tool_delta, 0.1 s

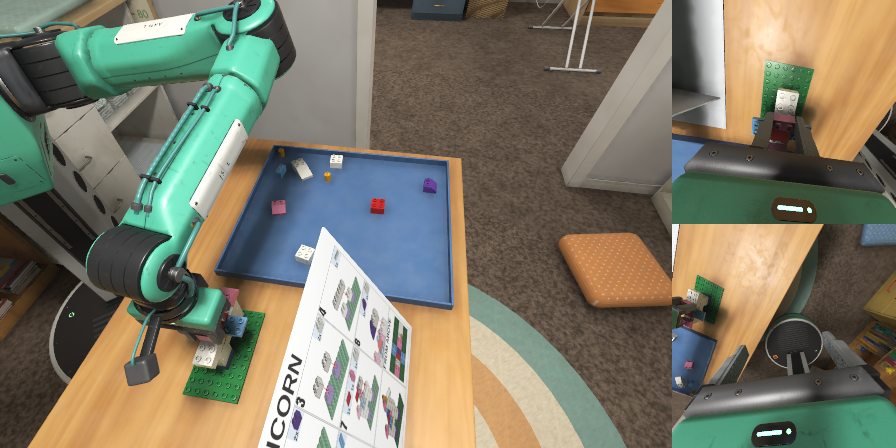R -506 296 137, 0 100 0, -87 0 -49, 110. L -217 508 210, 0 100 4, -99 -1 16, 31. Base. Camera 1398, -2 77 64, 100 3 0

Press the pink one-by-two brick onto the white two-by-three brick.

R501500500 L500500501500500500490 B500500500
